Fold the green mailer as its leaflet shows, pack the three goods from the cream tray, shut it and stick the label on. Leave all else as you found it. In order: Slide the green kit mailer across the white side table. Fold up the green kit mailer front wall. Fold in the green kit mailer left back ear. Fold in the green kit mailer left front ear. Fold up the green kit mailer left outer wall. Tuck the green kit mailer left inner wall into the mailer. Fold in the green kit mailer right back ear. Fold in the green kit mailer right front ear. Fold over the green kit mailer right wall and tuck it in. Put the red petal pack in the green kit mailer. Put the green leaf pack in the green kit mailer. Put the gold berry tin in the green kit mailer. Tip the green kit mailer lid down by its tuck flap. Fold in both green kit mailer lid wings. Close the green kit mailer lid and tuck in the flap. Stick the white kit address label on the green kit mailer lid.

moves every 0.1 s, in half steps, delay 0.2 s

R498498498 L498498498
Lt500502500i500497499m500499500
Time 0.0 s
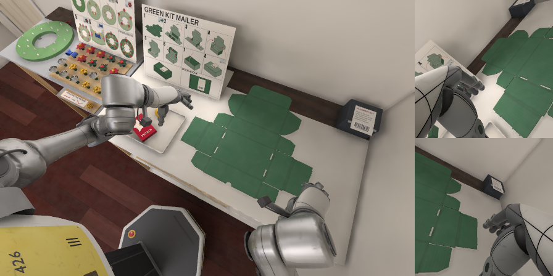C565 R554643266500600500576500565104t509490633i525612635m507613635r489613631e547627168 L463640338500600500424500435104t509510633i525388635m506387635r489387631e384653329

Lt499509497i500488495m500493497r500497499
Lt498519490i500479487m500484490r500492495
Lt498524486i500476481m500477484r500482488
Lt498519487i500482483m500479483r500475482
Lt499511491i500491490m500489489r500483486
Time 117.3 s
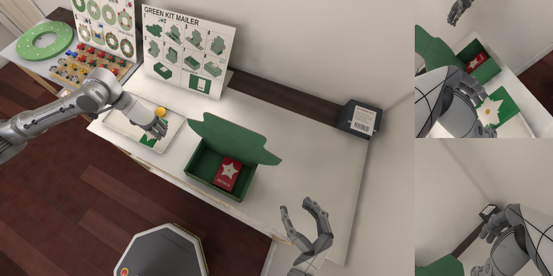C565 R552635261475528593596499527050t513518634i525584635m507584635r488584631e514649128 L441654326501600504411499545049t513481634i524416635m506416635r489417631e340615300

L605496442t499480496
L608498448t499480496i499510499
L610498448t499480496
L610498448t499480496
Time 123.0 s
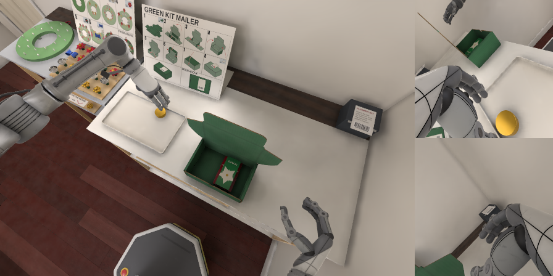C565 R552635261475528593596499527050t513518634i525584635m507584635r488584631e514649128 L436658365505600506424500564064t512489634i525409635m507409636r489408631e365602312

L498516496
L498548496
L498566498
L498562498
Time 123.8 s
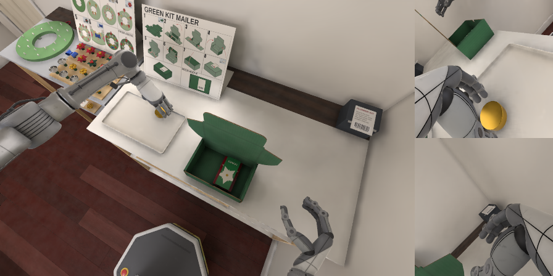C565 R552635261475528593596499527050t513518634i525584635m507584635r488584631e514649128 L436674365505600505424500564064t512489634i525409635m507409636r489408631e371607310

hold
hold
Lt501496500i500504500m500504500r500504500
L498498498t501493500i500507500m500507500r500507500
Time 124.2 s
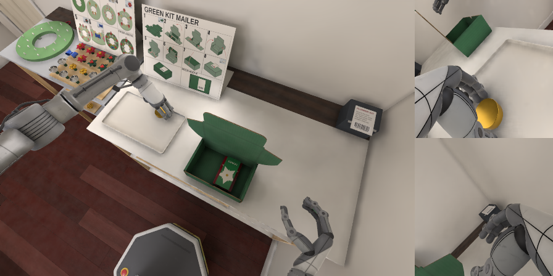C565 R552635261475528593596499527050t513518634i525584635m507584635r488584631e514649128 L436677365505600506424500564064t512489634i525409635m507409636r489408631e373609309

Lt502490500i500510500m500510500r500510500
Lt502490500i500511500m500511500r500510500
Lt501496500i500505500m500506500r500505500
Lt500499500i500501500m500500499r500505500
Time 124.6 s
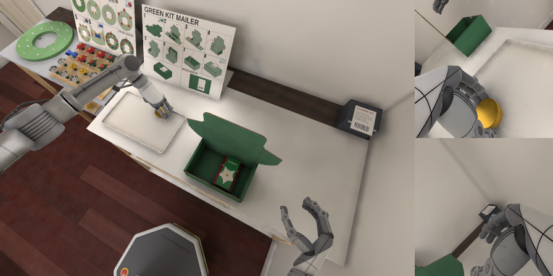C565 R552635261475528593596499527050t513518634i525584635m507584635r488584631e514649128 L436677365505600506424500564047t513481634i525417635m507418636r489417631e372609309

Lt500491499i499505499m500501499r500504500
Lt501483496i499509498m500504498
Lt501481496i499511498m500505499
Lt501480496i499513498m500507499
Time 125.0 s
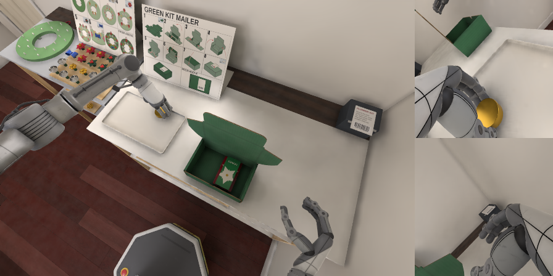C565 R552635261475528593596499527050t513518634i525584635m507584635r488584631e514649128 L436677365505600506424500564044t514480634i525419635m507420635r489424631e372608309

Lt501481497r500502500
Lt501481496
Lt501481496
Lt501481496
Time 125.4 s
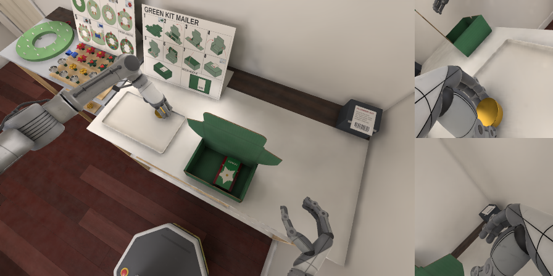C565 R552635261475528593596499527050t513518634i525584635m507584635r488584631e514649128 L436677365505600506423500564042t514478634i525419636m507421636r489426631e373608309

Lt501481496
L496496496t501481496
Lt501481496
L496498498t501481496
L498498498t501481496
Lt501481496
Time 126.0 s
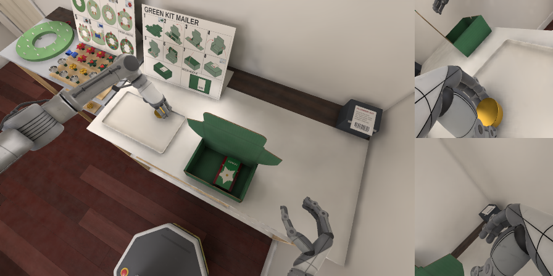C565 R552635261475528593596499527050t513518634i525584635m507584635r488584631e514649128 L435677365505600506423500564042t514478634i525419636m507421636r489426631e372609309

L500494496t501481496
L499478494t501481496
L499458492t501481496
L501438488500498500500t501481496
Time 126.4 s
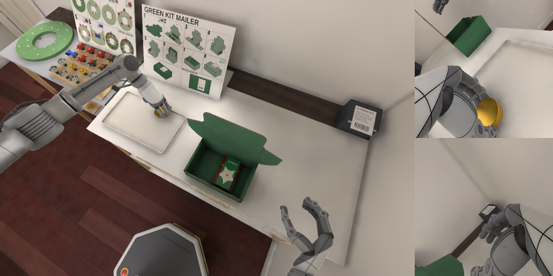C565 R552635261475528593596499527050t513518634i525584635m507584635r488584631e514649128 L435676365505600506423500564042t514478634i525419636m507421636r489426631e372609309

L502428482500496500500t501481496
L506440473498486500500t501481496
L507460467498476500500t501481496
L509478463500470498500t501481496
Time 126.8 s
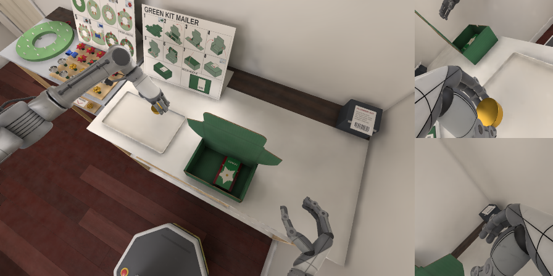C565 R552635261475528593596499527050t513518634i525584635m507584635r488584631e514649128 L436662362504600506420499560042t514478634i525419636m507421636r489426631e362607310

L510486459500466498500t501481496e446518481
L510490459498464498500t501481496
L510492459498462498500t501481496
L508492459500462498500t501481496
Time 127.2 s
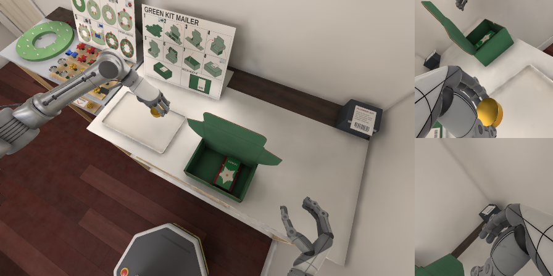C565 R552635261475528593596499527050t513518634i525584635m507584635r488584631e514649128 L438659355502600507409499542042t514478634i525419636m507421636r489426631e353610307

L510490459500464498500t501481496
L510490461500464498500t501481496
L510492461500464500500t501481496
L510492459500462500500t501481496
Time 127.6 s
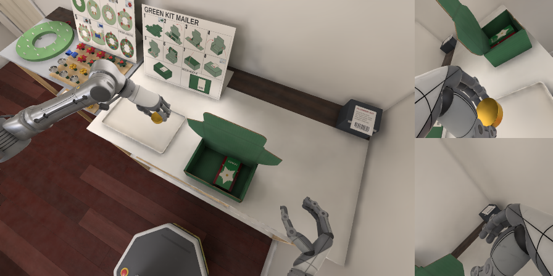C565 R552635261475528593596499527050t513518634i525584635m507584635r488584631e514649128 L441657346501600507401500515042t514478634i525419636m507421636r489426631e344614302

L510492459500462500500t501481496
L510490459500464500500t501481496
L510490461500464500500t501481496
L510492459500462500500t501481496
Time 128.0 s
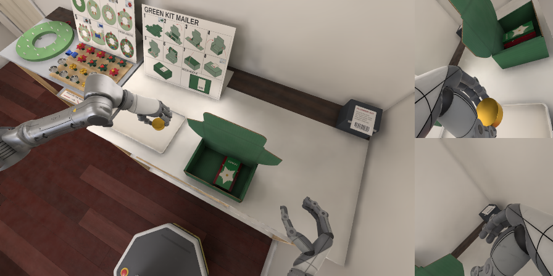C565 R552635261475528593596499527050t513518634i525584635m507584635r488584631e514649128 L443655338499600507401500487042t514478634i525419636m507421636r489426631e340620298

L512492459500462500500t500481496
L512492459500464500500t500481496
L514492461500466500500t500481496
L524492458500468500500t500481496
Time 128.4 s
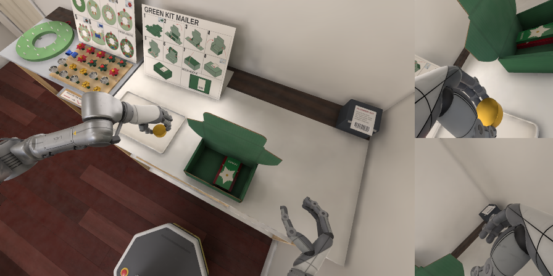C565 R552635261475528593596499527050t513518634i525584635m507584635r488584631e514649128 L446653328497600506410500457042t514478634i525419636m507421636r489426631e343629292

L540494456500474500500t500481496
L564496454500482502500t500481496
L584496452500490502500t500481496
L600498449t500481496
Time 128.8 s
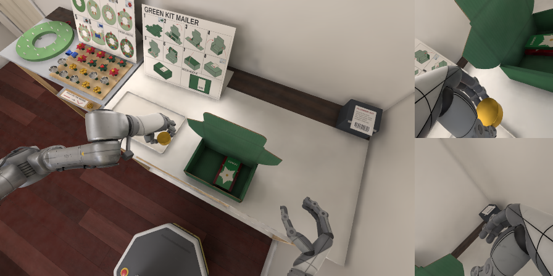C565 R552635261475528593596499527050t513518634i525584635m507584635r488584631e514649128 L452652321497600505419501441042t514478634i525419636m507421636r489426631e351635289

L610500446t500481496
L614500447502500500500t500481496
L610500450t500481496
L589514458t500481495
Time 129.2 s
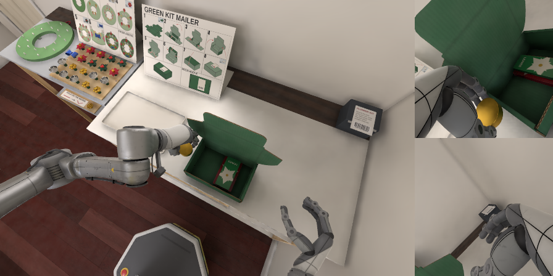C565 R553635261475528593596499526050t513518634i525584635m507584635r488584631e514649128 L474653310495600505421500438042t514478634i525419636m507421636r489426631e373638288

L564532470t500481495
L531552487t500481496
L508566499t500481496
L498572502t500481496
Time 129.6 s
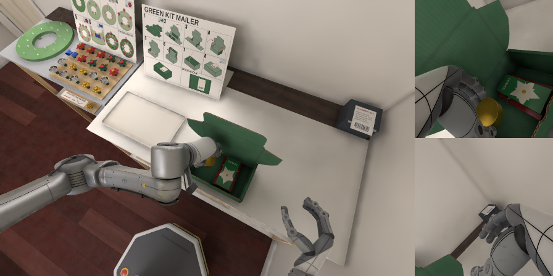C565 R553635261475528593596499527050t513518634i525584635m507584635r488584631e514649128 L492657302495600506421500438042t514478634i525419636m507421636r489426631e391638284

L496568502t500481496
L496558500t500481496
L496542500t500481496e489508493
L496522500t500481496
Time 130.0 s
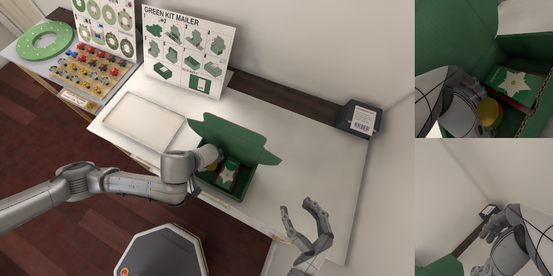C565 R552635261475528593596499527050t513518634i525584635m507584635r488584631e514649128 L493672302495600506421500438042t514478634i525419636m507421636r489426631e390642280

Lt500481496
Lt500481496
Lt500481496
L498498498t500481496
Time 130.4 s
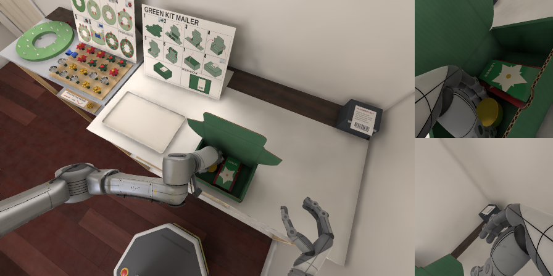C565 R553635261475528593596499527050t513518634i525584635m507584635r488584631e514649128 L493677302496600506421500438042t514478634i525419636m507421636r489426631e388643279

Lt500481496
Lt500490499i499507499m500503499
Lt500501500i500501500m500501500
Li500499500m500499500r500499500
Li500499500
Lt500499500i500499500m500498500r500498500
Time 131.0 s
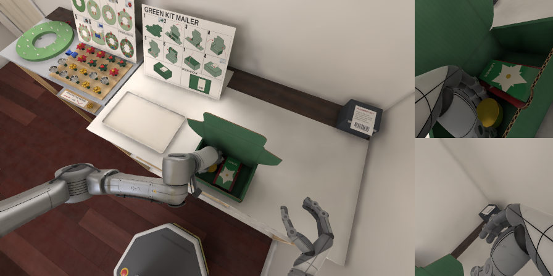C565 R553635261475528593596499527050t513518634i525584635m507584635r488584631e514649128 L493677302496600506421500438045t513481634i525419636m507421636r489426631e388644278

Lt500501500i500499500r500498500
Lt499504500i500495500m500495500r500494500
Lt499507500i500492500m500492500r500488500
Lt499505500i500495500r500488500
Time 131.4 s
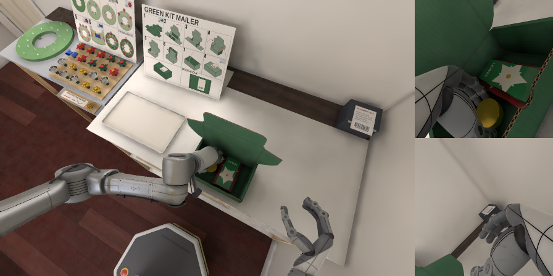C565 R553635261475528593596499527050t513518634i525584635m507584635r488584631e514649128 L493677302496600506421500438047t513481634i525417636m507419636r489424631e388644278

hold
hold
hold
L496476498
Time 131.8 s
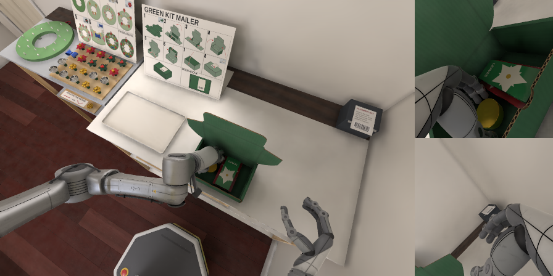C565 R553635261475528593596499527050t513518634i525584635m507584635r488584631e514649128 L493677302496600506421500438059t512487634i525411636m507411636r489411631e388644278

L496436498
L498408496
L497400494500498500500
L497402490504494496500t501495500i499503499m500504499r500503500e522476522
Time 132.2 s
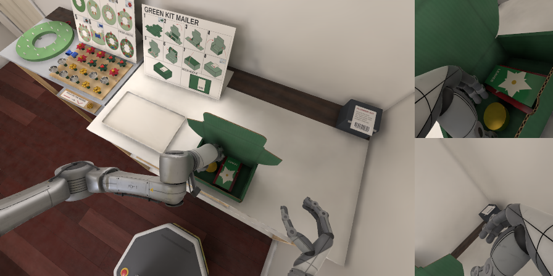C565 R553635261475528593596499527050t513518634i525584635m507584635r488584631e514649128 L492668302496600506421501438060t512487634i525411636m507411636r489411631e389642280

L497408486509490487500t501494500i499507499m500506499r500505500
L496418482514486483500i500505500m500505500r500505500
L498422478518484480500t501496500i500504500m500505500r500505500e509486511
L500424476518482478500t501497500i500504500m500505500r500505500e508476521
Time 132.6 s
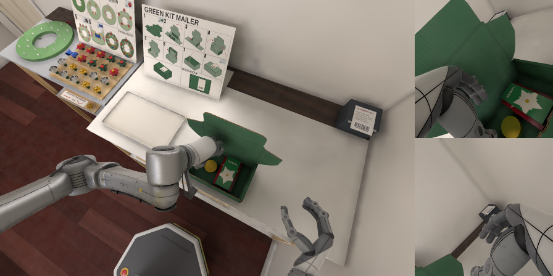C565 R553635261475528593596499527050t513518634i525584635m507584635r488584631e514649128 L493648300502599510425509434050t513482634i525416635m507416635r489415631e392638283

L500426480518482476500t501497500i500504500e515484511
L505426488518482478500t500499500i500501500m499500500e526490502
L514426499518482478500t500492499i500504500m500502500
L525426514518484478500t500499500i500501500m500501500
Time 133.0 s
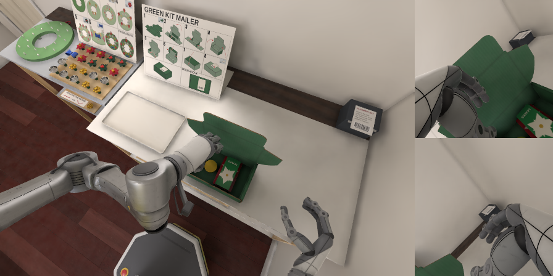C565 R552635261475528593596499527050t513518634i525584635m507584635r488584631e514649128 L493632296517595525437530428042t514479634i525421635m507421635r489420631e395636285

L537426529518484480500t500495500i500503500m500502500
L542428538518484480500t500502500i500499500m500499500e545464514
L546428540518484478500t500502500m500499500e545460514
L535444531512488483500e533468509
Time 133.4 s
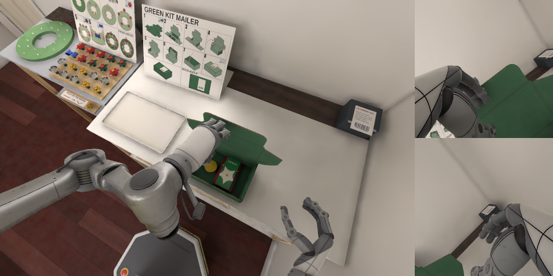C565 R553635261475528593596499527050t513518634i525584635m507584635r488584631e514649128 L502614302528587541455550426036t514474634i525423635m506422635r489420631e405629287

L515470515507494491500
hold
hold
hold
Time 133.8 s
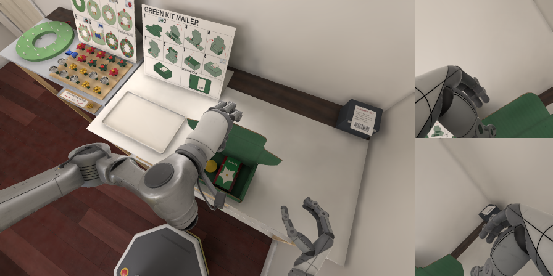C565 R553635261475528593596499527050t513518634i525584635m507584635r488584631e514649128 L508606307532582548463557427039t514477634i525422635m507421635r489420631e410625288

hold
hold
L496500500
hold
hold
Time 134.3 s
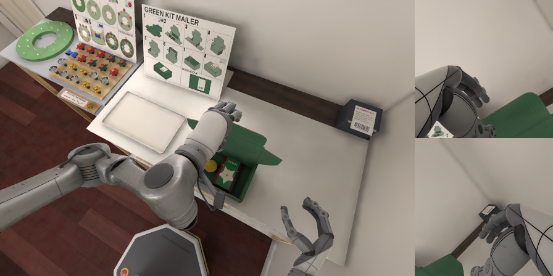C565 R553635261475528593596499527050t513518634i525584635m507584635r488584631e514649128 L507607307532582548463557427039t514477634i525422635m507421635r489420631e410625288

hold
L503516508
L510534517
L512540523
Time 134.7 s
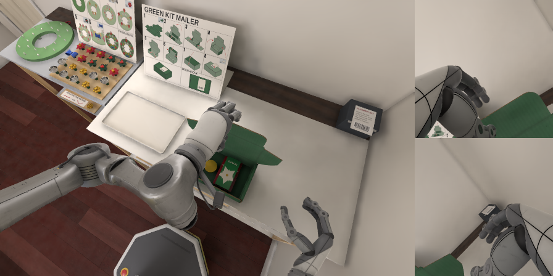C565 R552635261475528593596499527050t513518634i525584635m507584635r488584631e514649128 L507607307532582548463558427039t514477634i525422635m507421635r489420631e410625288

L510536519t500499500i500501500m500501500r500502500
L503524506t501496500i500504500m500505500r500505500
L495508492500500498500
L493498491i500504500m500505500r500504500
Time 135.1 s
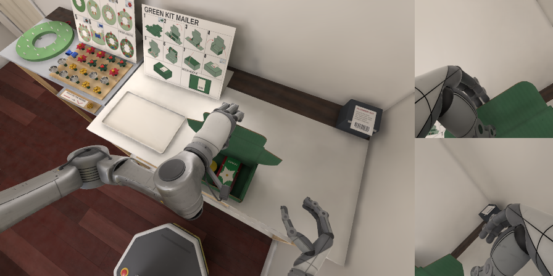C565 R553635261475528593596499527050t513518634i525584635m507584635r488584631e514649128 L510616312531582548463557427038t514476634i525422635m507422635r489421631e408628287

Lt500501500i500500501m500499500
Lt500495499i500503499m500501499
Lt500501500i500501500m500501500r500501500
Lt500498501i500504500m500504501r500504500
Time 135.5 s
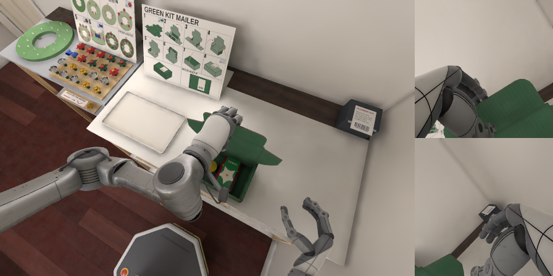C565 R552635261475528593596499527050t513518634i525584635m507584635r488584631e514649128 L510616310532582548463558427032t515474634i525426636m507426635r489426631e407629286

Lt500499501r500505500
Lt500497501i500505500m500505500r500505500
Lt501495500i500505500m500506500r500505500
Lt501495500i500505500m500506500r500505500
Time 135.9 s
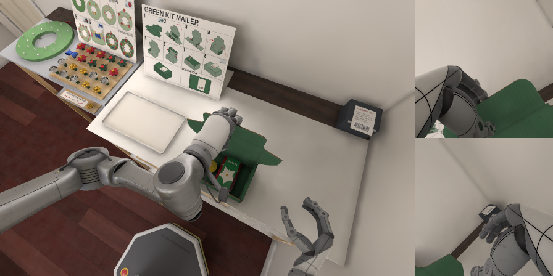C565 R553635261475528593596499527050t513518634i525584635m507584635r488584631e514649128 L510616310532582548463558427025t515471634i525430635m506429636r489430631e407629286

Lt501495500i500505500m500505500r500505500
Lt501495500i500505500m500506500r500505500
Lt501495500i500505500m500506500r500505500
Lt501495500i500506500m500506500r500505500
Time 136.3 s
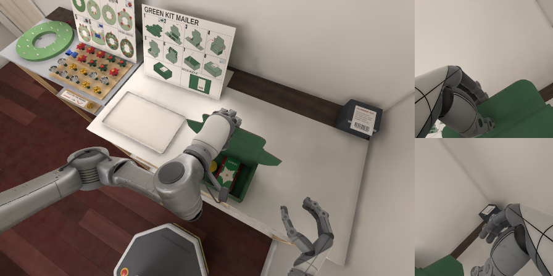C565 R553635261475528593596499527050t513518634i525584635m507584635r488584631e514649128 L510616310532582548463558427013t516465634i525436636m506437636r489436631e407629286

Lt501495500i500506500m500505500r500506500
Lt500499499i500502499m500501499r500505500
Lt501488496i498507497m500503498r500505500
Lt502477491i497511495m500505497r500504498
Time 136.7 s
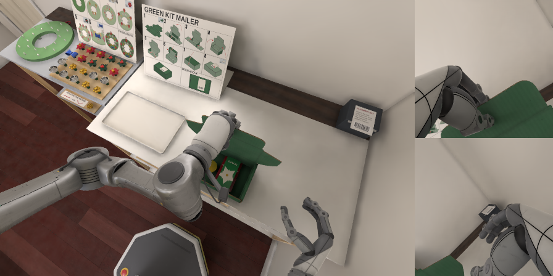C565 R552635261475528593596499527050t513518634i525584635m507584635r488584631e514649128 L510616310532582548463558427004t516462635i525441636m507443636r489442632e407629286

Lt503471488i497513494m499507496r500506497
Lt503473488r500506497
Lt503474488i499513494m499508496r500505498
Lt502474489
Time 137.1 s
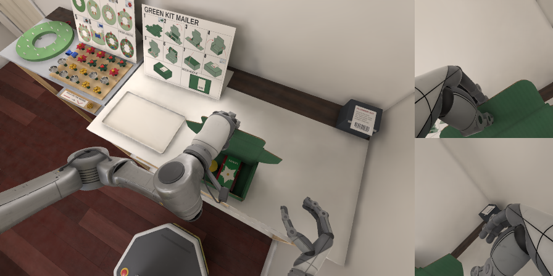C565 R553635261475528593596499527050t513518634i525584635m507584635r488584631e514649128 L510616310532582548463557427000t517459634i523443635m506444635r489444632e407629286

Lt502474489m500507497
Lt502474489
Lt502474489
Lt502474489
L496496498t502474489
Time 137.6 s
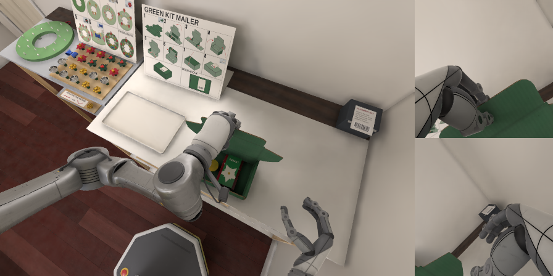C565 R553635261475528593596499527050t513518634i525584635m507584635r488584631e514649128 L510616310532582548463557427000t517459634i526443635m506444635r489444632e407629286

Lt502474489
Lt502474489
Lt502474489r500505498
Lt502474489
L493500493508500497500t502474489
L488506481519500490500t502474489e480512502
L486514475527500486500t502474489e470518499
L486518479533500483500t502474489e468520497
